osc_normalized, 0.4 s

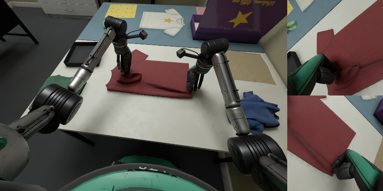R 483 -167 819, -52 0 -85, 85 -1 -52, 0, tips 15 48 121, 18 58 126, 4 52 124, -12 48 122, -27 50 109. L 553 147 839, -52 0 -85, -85 1 52, 0, tips 14 -45 123, 21 -50 126, 3 -45 125, -13 -47 122, -28 -49 109. Base. Head 6 51. Camera 121 8 1297, 53 7 -84, 11 -99 -1

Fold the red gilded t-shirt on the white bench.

[0.022, -0.003, -0.026, -0.005, 0.078, 0.001, 1.00, 0.000, 0.000, 0.000, 0.000, 0.000, 0.000, 0.000, 0.000, 0.000, 0.000, 0.000, 0.000, 0.000, 0.000, 0.000, 0.085, -0.001, -0.100, 0.001, 0.088, -0.005, 1.00, 0.000, 0.000, 0.000, 0.000, 0.000, 0.000, 0.000, 0.000, 0.000, 0.000, 0.000, 0.000, 0.000, 0.000, 0.000, 0.000, 0.000, 0.000, 0.000, 0.000]
